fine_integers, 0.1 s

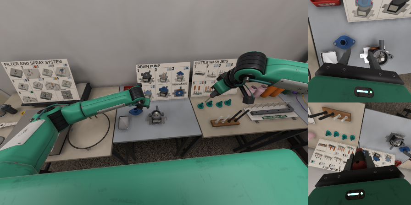R 466 -346 1216, 34 -8 -94, -33 92 -20, 33. L 579 26 991, 32 -9 -94, -27 -96 0, 55. Base. Head -5 53. Camera 130 -8 1622, 60 -6 -80, -9 -100 0
46632,-34615,121621,-5178,27630,-2035,3275,57944,2569,99089,30227,-4090,5148,5461,0,0,0,-940,9198

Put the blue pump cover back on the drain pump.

46626,-34654,121636,-5171,27637,-2031,0,59531,6357,96703,30256,-4091,4998,5461,21,-18,-2,-967,9180
